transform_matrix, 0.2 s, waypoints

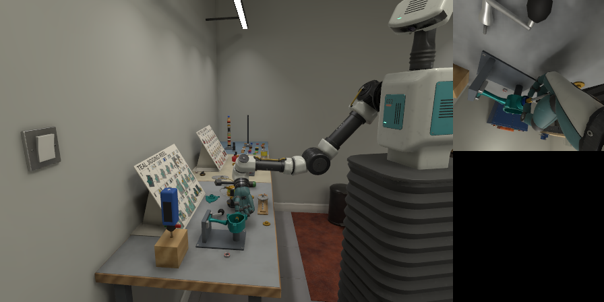R 568 -99 868, 24 97 2, -17 6 -98, 7, tips 17 31 107, 18 61 108, 6 44 64, -10 42 57, -22 41 52. Base. Camera 709 772 1300, -11 -97 -21, -99 12 -2
matrix: 0.956 -0.167 0.239 0.568 -0.232 0.063 0.971 -0.099 -0.177 -0.984 0.022 0.868; gripper: 0.007; thumb: 0.017 0.031 0.107; index: 0.018 0.061 0.108; middle: 0.006 0.044 0.064; ring: -0.010 0.042 0.057; little: -0.022 0.041 0.052
base: 0.000 0.000 0.000

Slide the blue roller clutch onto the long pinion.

matrix: 0.957 -0.167 0.238 0.569 -0.230 0.063 0.971 -0.093 -0.177 -0.984 0.022 0.868; gripper: 0.000; thumb: 0.017 0.034 0.105; index: 0.019 0.055 0.105; ring: -0.010 0.043 0.057; little: -0.021 0.041 0.052
